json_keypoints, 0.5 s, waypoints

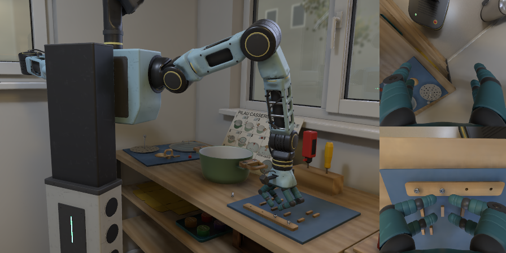R 141 -552 39, 0 0 -100, 48 87 0, 17, tips 19 -17 109, 19 16 109, -19 17 109, -19 -17 109. L 349 286 289, -1 0 -100, -30 95 0, 112, tips 19 66 131, 19 -66 131, -19 -66 131, -19 66 131. Base. Camera -799 -678 446, 89 42 -16, 42 -91 1
{"right": {"points": [140.5, -551.6, 159.4, 132.0, -567.9, 39.4, 149.8, -535.7, 39.4], "thumb": [18.6, -16.8, 109.4], "index": [18.6, 16.2, 109.4], "middle": [-18.6, 16.7, 108.9], "ring": [-18.6, -17.0, 108.9]}, "left": {"points": [350.0, 286.5, 408.7, 329.3, 349.1, 288.8, 369.1, 223.6, 288.6], "thumb": [18.6, 66.1, 131.0], "index": [18.6, -66.1, 131.0], "middle": [-18.6, -66.1, 131.0], "ring": [-18.6, 66.1, 131.0]}, "base": [0.0, 0.0, 0.000]}

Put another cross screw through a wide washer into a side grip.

{"right": {"points": [141.6, -551.6, 135.8, 133.0, -567.9, 15.8, 150.7, -535.8, 15.8], "thumb": [18.6, -16.3, 109.4], "index": [18.6, 15.6, 109.3], "middle": [-18.6, 16.7, 108.8], "ring": [-18.6, -16.4, 109.0]}, "left": {"points": [350.3, 286.4, 408.6, 329.6, 349.1, 288.7, 369.4, 223.6, 288.5]}, "base": [0.0, -0.2, 0.000]}
